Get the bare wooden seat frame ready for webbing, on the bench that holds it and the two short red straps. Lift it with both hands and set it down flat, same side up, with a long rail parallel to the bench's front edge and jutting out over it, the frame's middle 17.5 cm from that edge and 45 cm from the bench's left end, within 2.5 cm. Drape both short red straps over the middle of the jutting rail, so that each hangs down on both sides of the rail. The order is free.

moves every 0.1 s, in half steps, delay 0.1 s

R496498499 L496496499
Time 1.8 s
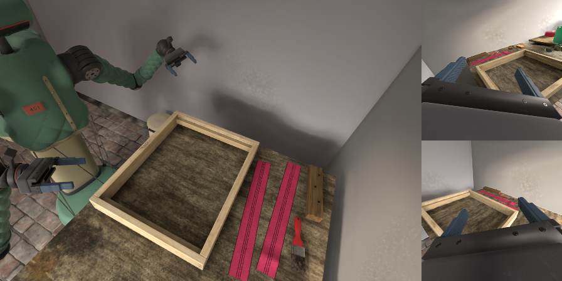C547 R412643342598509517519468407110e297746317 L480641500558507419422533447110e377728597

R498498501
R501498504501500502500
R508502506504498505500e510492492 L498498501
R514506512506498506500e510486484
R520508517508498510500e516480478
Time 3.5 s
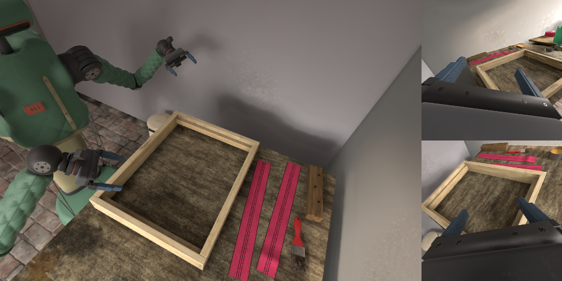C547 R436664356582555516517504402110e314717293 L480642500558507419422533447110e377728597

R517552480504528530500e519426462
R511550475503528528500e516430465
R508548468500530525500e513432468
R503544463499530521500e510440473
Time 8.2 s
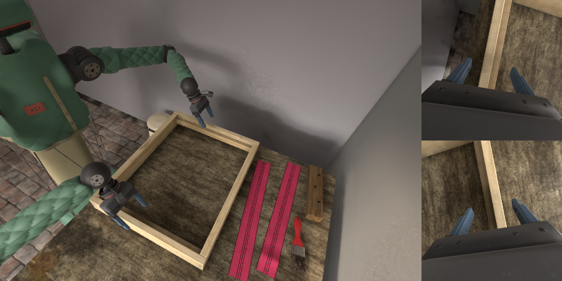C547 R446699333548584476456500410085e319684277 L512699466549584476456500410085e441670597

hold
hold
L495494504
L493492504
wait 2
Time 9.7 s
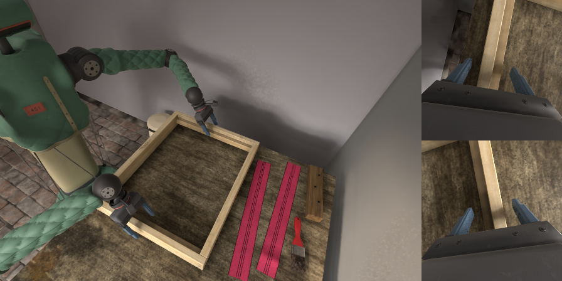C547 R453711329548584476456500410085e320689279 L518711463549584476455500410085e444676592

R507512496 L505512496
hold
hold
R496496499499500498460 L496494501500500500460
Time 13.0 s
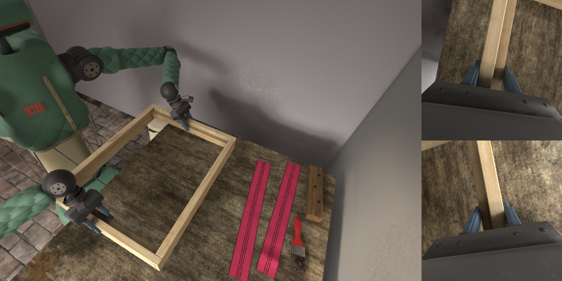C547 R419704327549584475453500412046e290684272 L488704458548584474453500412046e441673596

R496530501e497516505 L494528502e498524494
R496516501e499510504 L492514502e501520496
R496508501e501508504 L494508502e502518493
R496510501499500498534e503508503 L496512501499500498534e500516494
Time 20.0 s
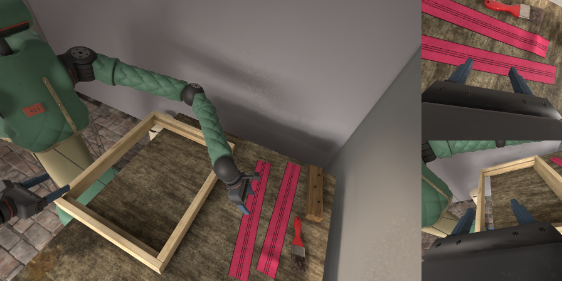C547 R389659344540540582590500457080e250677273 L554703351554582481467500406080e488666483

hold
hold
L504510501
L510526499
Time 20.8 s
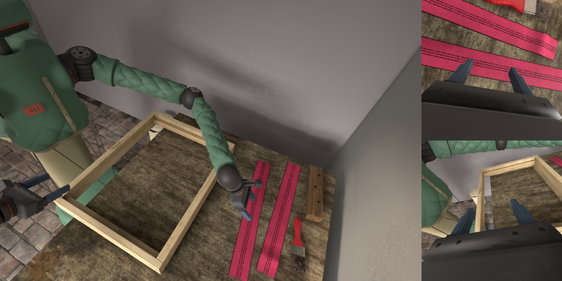C547 R389659344540540582590500457080e250677273 L558714349554582481467500406080e487670480

L511538496
L506526500
L504522501
L502518499
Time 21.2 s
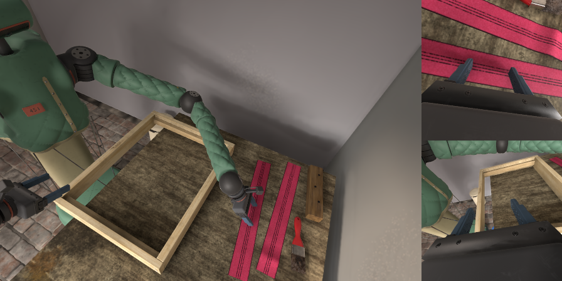C547 R389659344540540582590500457080e250677273 L561722347554582481467500406080e486673477

L501514502
L501514502500500500490
L501516502501500502490
L501516502501500502490
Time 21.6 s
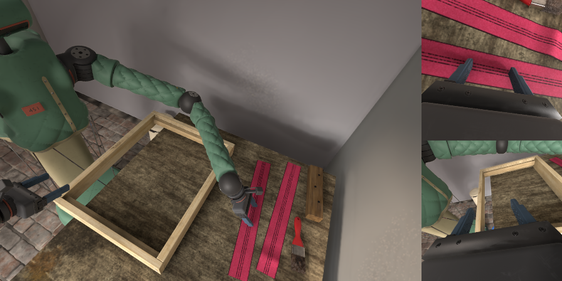C547 R389659344540540582590500457080e250677273 L561722347555581481467500406080e486674477

L501514502501500502490
L501514504501500502490
L501514504501500502490
L501514504501500502490
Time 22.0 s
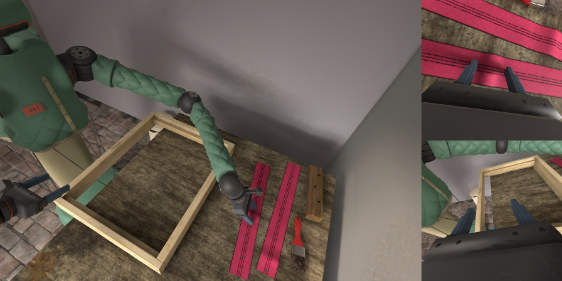C547 R389659344540540582590500457080e250677273 L561722347555581480467500406052e486674476

L499514504501500502490
L499514504501500502490
L499514504501500502490
L499516504503500501490
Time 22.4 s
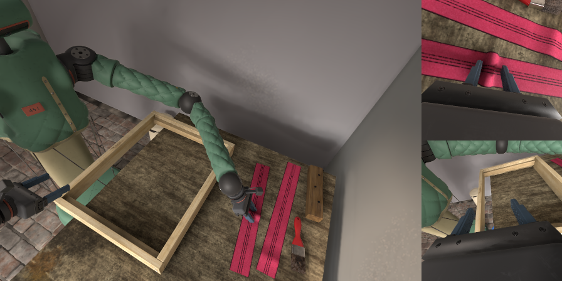C547 R389659344540540582590500457080e250677273 L561722347555581480466500406033e486674477

L501516504503500501490
L501516504501500502490
L502516506501498502490
L502516506501498502490
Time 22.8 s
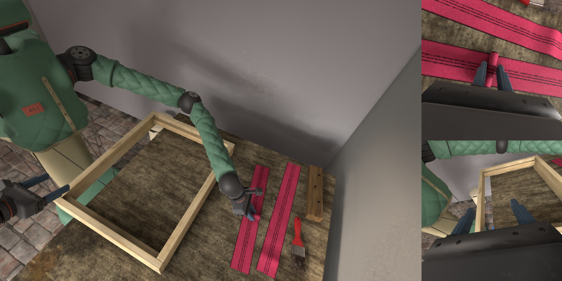C547 R389659344540540582590500457080e250677273 L561722347555581480466500406015e486674476

L500516506503500501492
L500516506503500501492
L502516506501500502493
L502516506501500504493
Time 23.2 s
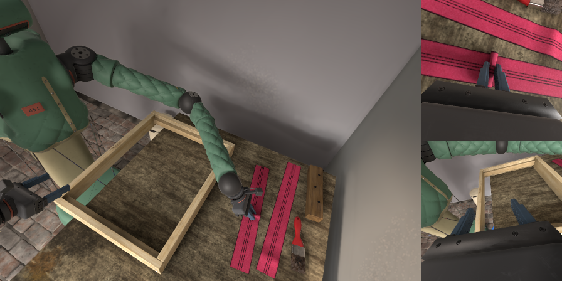C547 R389659344540540582590500457080e251677273 L561722347555581480466500406012e486674476

L502516506503500503494
hold
hold
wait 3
L501504508
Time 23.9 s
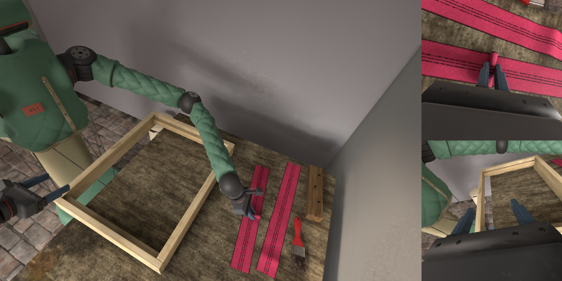C547 R389659344540540582590500457080e251677273 L561722347554582480466500406012e485674476

L499492509
L494470508
L490442508
L486418509
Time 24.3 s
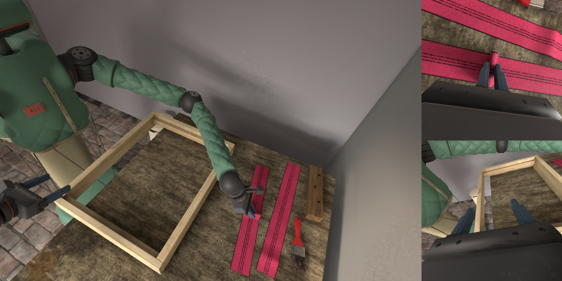C547 R389660344540540583590500457080e250677273 L560719347554582481466500406012e486673477

L484406509
L478398511498504501500
L473396513499508503500e509458510
L467396515499512504500
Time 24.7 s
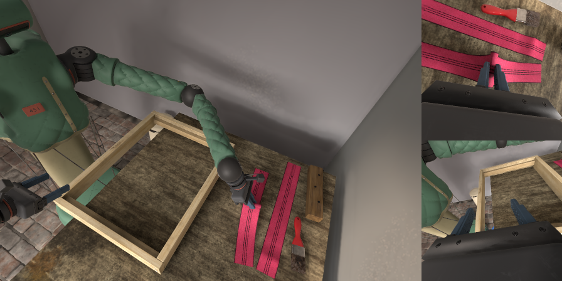C547 R389659344540540582590500457080e250677273 L556699349554582479465500406012e488666480

L461398515499514504500
L455400517497518505500
L449400519498520507500
L446406520497524509500
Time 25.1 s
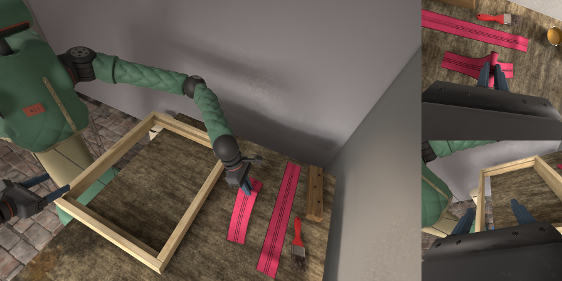C547 R389659344540540583590500457080e250677273 L548678352548583473454498411012e490657487

L439410520497526509500
L436410523497528509500
L434410524497530509500
L430416525497530509500
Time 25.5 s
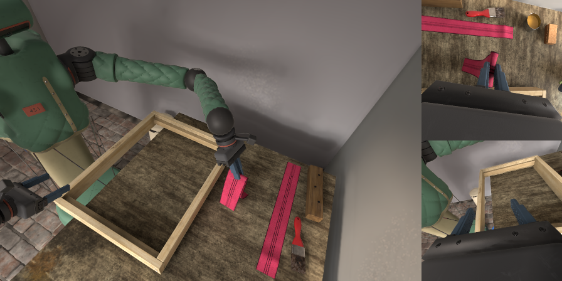C547 R389659344540540582590500457080e250677273 L535659356537585463438493422012e491651494

L425422527497530509500
L415430530497534509500
L410440534497534511500
L404450536497536511500
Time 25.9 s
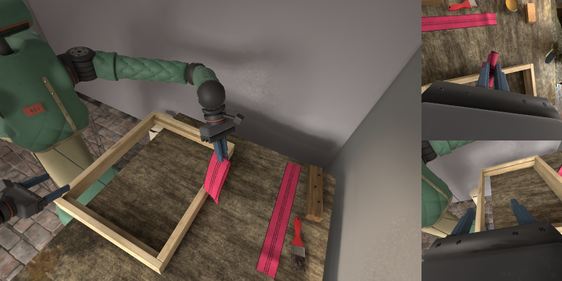C547 R389659344540540582590500457080e250677273 L518644362522586454422487439012e491647501

L401458537497536511500e499498528
Re508500498 L395468539496538512500
L392476542496538512500
L390484543496538514500
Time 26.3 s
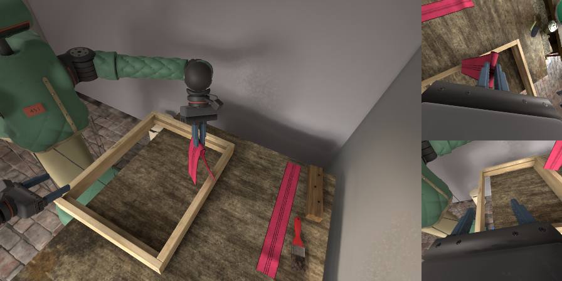C547 R389659344540540582590500457080e250677273 L497636369503586449410480461012e491646508

L390494543498536513500
L392502542497536511500
L392506544497536511500
L390510544496536512500
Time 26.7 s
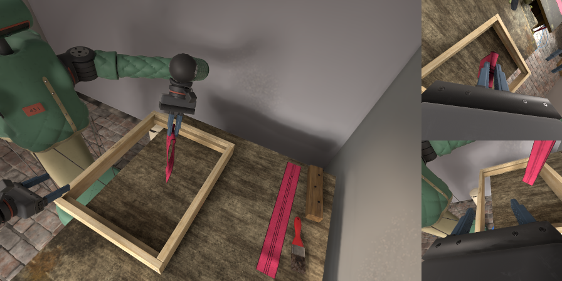C547 R389659344540540582590500457080e250676273 L474635378483584449405472486011e490649515

L392510544496534512500
L392514544497534511500
L391512546497536511500
L391514546497536511500
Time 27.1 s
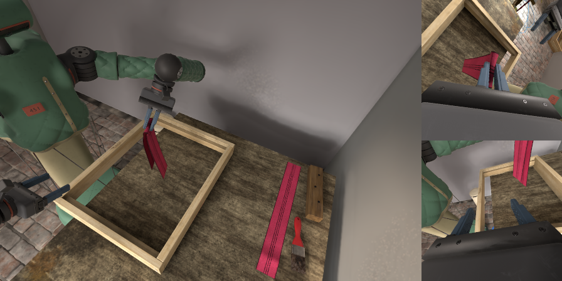C547 R389659344540540582590500457080e250676273 L451638387464581454407465511011e488654520

L391512546497534511500
L393512546497534511500
L395512545497534511500
L399512544497534511500
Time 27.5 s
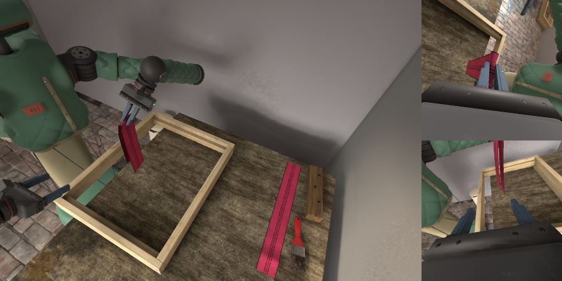C547 R389659344540540582590500457080e250676273 L429641396448577463415459534011e488660521

L406510541497532511500e498526486
L419508535499526509500
L434506530498520507500
L452504522499516504500
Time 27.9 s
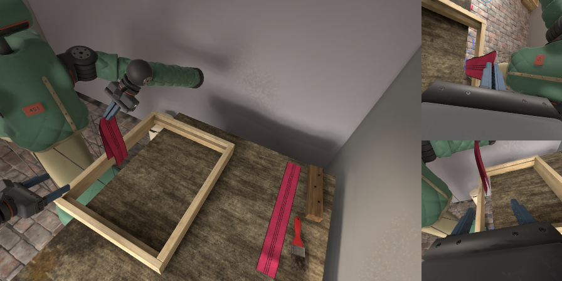C547 R389659344540540582590500457080e250676273 L411643404437573474427455551003e487664519

L470502516499510504500
L484500509
hold
L499496503500502500500
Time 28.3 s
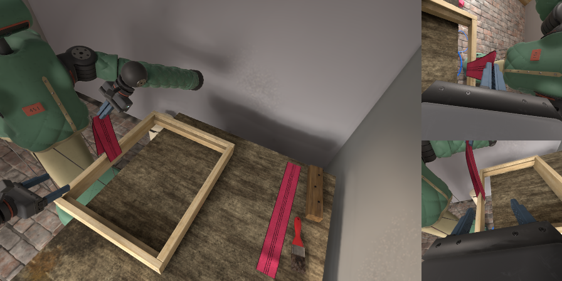C547 R389659344540540582590500457080e250676273 L405644406434572477431454555003e487666518

hold
hold
hold
hold
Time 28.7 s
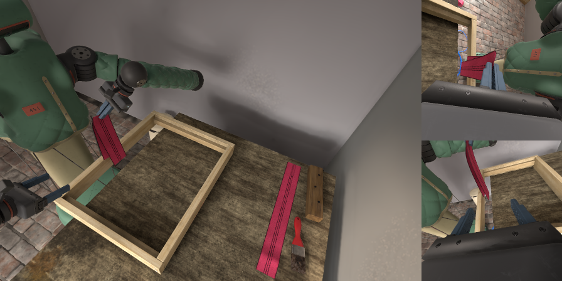C547 R389659344540540582590500457080e250676273 L405644406434572478431454556003e487666517

hold
hold
hold
hold
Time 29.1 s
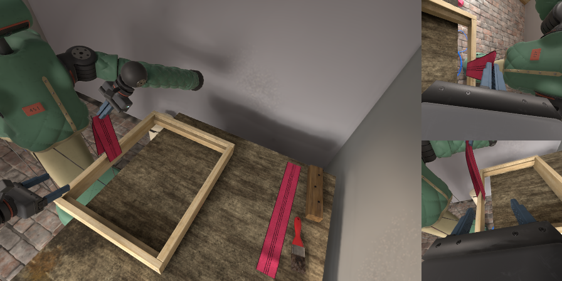C547 R389659344540540582590500457080e250676273 L405644406434572478431454556003e487666517

hold
hold
hold
hold
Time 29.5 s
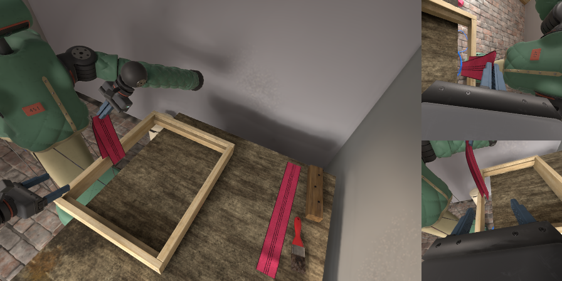C547 R389659344540540582590500457080e250676273 L405644406434572478431454556003e487666517

hold
hold
hold
hold
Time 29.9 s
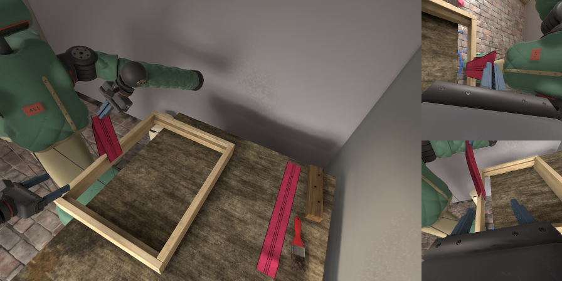C547 R389659344540540582590500457080e250676273 L405644406434572478431454556003e487666517

hold
hold
hold
hold
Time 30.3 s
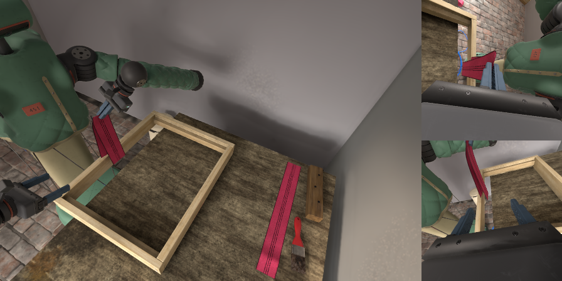C547 R389659344540540582590500457080e250676273 L405644406434572478431454556003e487666517

hold
hold
hold
hold
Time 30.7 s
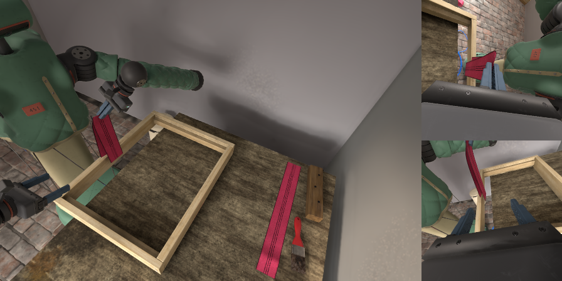C547 R389659344540540582590500457080e250676273 L405644406434572478431454556003e487666517

hold
hold
hold
hold
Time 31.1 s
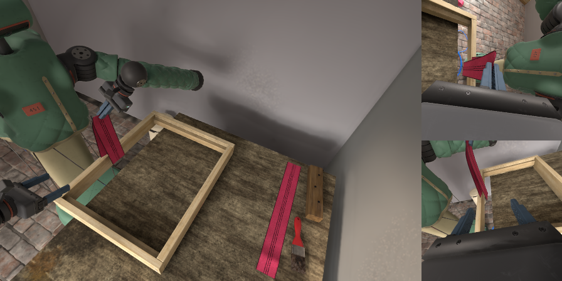C547 R389659344540540582590500457080e250676273 L405644406434572478431454556003e487666517

hold
L490500508
L478502516
L462504525
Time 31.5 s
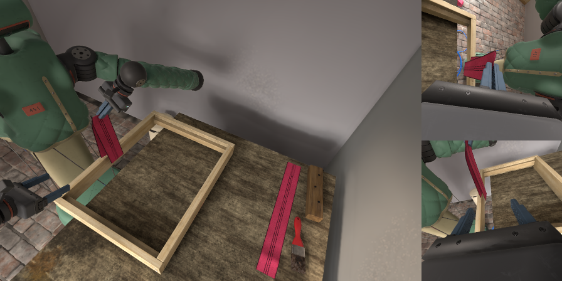C547 R389659344540540582590500457080e250676273 L404644407434572478431454556003e487666517

L451508531
L449524531
L458542526
L476562516
